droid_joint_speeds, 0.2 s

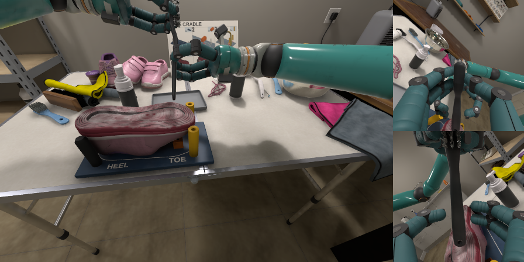R joints 57 34 -42 67 -34 59 -148, 535 10 188, -1 100 1, 75 2 -66, 37, tips 0 -28 130, 12 26 131, -12 26 131. L joints 69 28 -22 56 -63 76 -127, 602 4 267, -5 -98 -19, -76 -8 65, 10, tips 0 15 145, 12 -12 146, -12 -12 146. Torso joints 446. Base. Head -6 41. Camera 189 -9 295, 75 -8 -66, -10 -99 0

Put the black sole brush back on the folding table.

[0.00, 0.00, 0.00, 0.00, 0.00, 0.00, 0.00, 0.73, 0.000, 0.019, 0.001, 0.000, -0.013, 0.000, 0.000, -0.013, 0.000, 0.00, 0.00, 0.00, 0.00, 0.00, 0.00, 0.00, 1.00, 0.000, 0.000, 0.000, 0.000, 0.000, 0.000, 0.000, 0.000, 0.000, 0.000, 0.000, 0.000, 0.00, 0.00, 0.00]
